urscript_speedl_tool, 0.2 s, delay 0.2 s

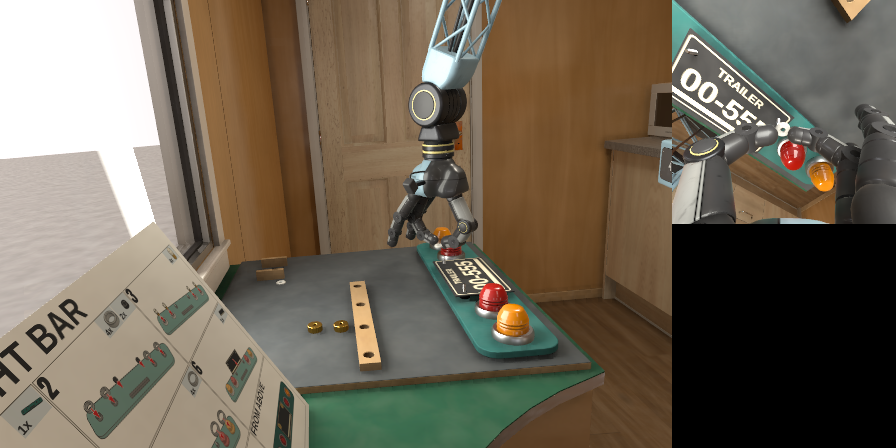R 184 303 906, -2 100 0, -66 -1 75, 11, tips 0 -20 158, 30 100 174, 0 15 160, -30 100 174. Base. Camera 381, -2 26 97, 100 9 0

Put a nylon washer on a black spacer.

speedl(in_tool([0.003, 0.001, 0.009, 0.00, 0.00, 0.00]), a=5)
rq_move(255)
set_thumb([0.000, 0.000, 0.000])
set_index([0.000, 0.000, 0.000])
set_middle([0.000, 0.000, 0.000])
set_ring([0.000, 0.000, 0.000])
set_base([0.000, 0.000, 0.00])
